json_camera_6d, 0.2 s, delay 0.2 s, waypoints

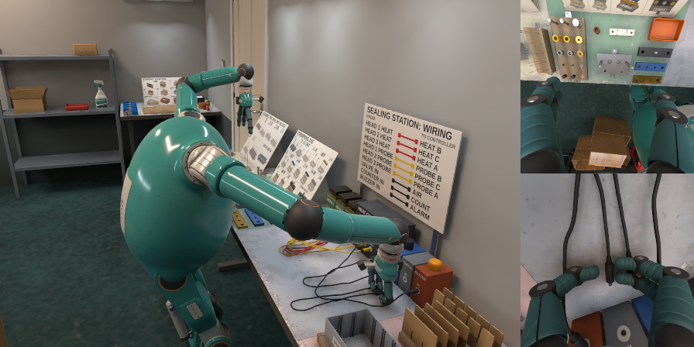R 351 359 1165, -3 87 49, -9 -49 87, 19, tips 0 -19 130, 12 18 131, -12 17 131. L -64 -205 1725, -1 94 34, 31 33 -89, 126, tips 0 75 145, 12 -74 147, -12 -74 147. Base. Camera 733, 1 -94 -34
{"right": {"position": [0.351, 0.359, 1.165], "rotation": [-0.996, 0.016, -0.090, -0.086, -0.491, 0.867], "gripper": 0.019, "thumb": [0.000, -0.019, 0.130], "index": [0.012, 0.018, 0.131], "middle": [-0.012, 0.017, 0.131]}, "left": {"position": [-0.064, -0.205, 1.725], "rotation": [0.951, -0.095, 0.294, 0.309, 0.326, -0.894], "gripper": 0.126, "thumb": [0.000, 0.075, 0.145], "index": [0.012, -0.074, 0.147], "middle": [-0.012, -0.074, 0.147]}, "base": [0.000, 0.000, 0.000]}

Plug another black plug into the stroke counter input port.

{"right": {"position": [0.350, 0.360, 1.165], "rotation": [-0.996, 0.016, -0.090, -0.086, -0.491, 0.867], "gripper": 0.012, "thumb": [0.000, -0.014, 0.130], "index": [0.012, 0.013, 0.131], "middle": [-0.012, 0.012, 0.131]}, "left": {"position": [-0.063, -0.205, 1.725], "rotation": [0.951, -0.100, 0.292, 0.309, 0.325, -0.894], "gripper": 0.126, "thumb": [0.000, 0.075, 0.145], "index": [0.012, -0.074, 0.147], "middle": [-0.012, -0.074, 0.147]}, "base": [0.000, 0.000, 0.000]}
